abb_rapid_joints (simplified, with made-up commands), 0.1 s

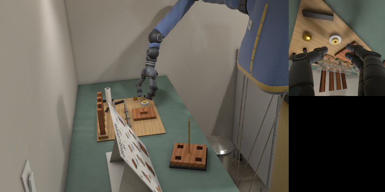R joints 100 75 -134 114 -31 -1 -9, 634 -429 74, 27 38 -88, -67 73 11, 54, tips 0 -39 176, 15 38 178, -15 38 178. Torso joints 877. Base. Camera 707 1293 850, -4 -91 -41, -100 7 -6
MoveAbsJ [100.0,75.0,-133.8,114.1,-31.1,-1.1,-8.9], v10, fine, tool0;
g_MoveTo 53.9;
Set_thumb [0.0,-38.9,176.5];
Set_index [15.2,37.5,177.7];
Set_middle [-15.2,37.5,177.7];
Set_torso [877.4];
Set_base [0.0,0.0,0.0];

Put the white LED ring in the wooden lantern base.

MoveAbsJ [99.7,74.8,-133.7,113.9,-30.8,-1.1,-9.0], v20, fine, tool0;
g_MoveTo 54.5;
Set_thumb [0.0,-39.2,176.5];
Set_index [15.2,37.9,177.7];
Set_middle [-15.2,37.9,177.7];
Set_base [0.2,-0.1,0.0];
